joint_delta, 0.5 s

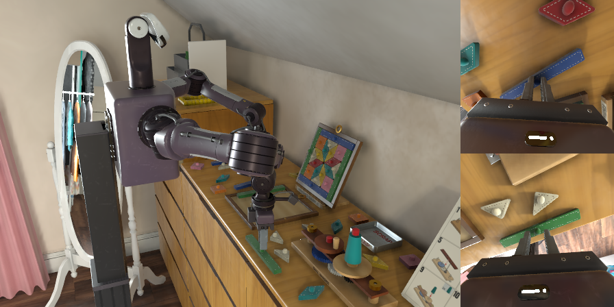R joints 109 69 -129 131 -69 -8 -14, 332 -270 1075, 0 0 -100, -30 -95 0, 28. L joints 96 36 -116 87 -67 6 23, 525 210 1057, 0 0 -100, 89 -46 0, 13. Torso joints 932. Base. Camera -130 -1228 1759, 33 88 -35, 93 -36 -2

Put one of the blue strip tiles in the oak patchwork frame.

R499499499498502499499500 L523467541492447521625487 B500500500
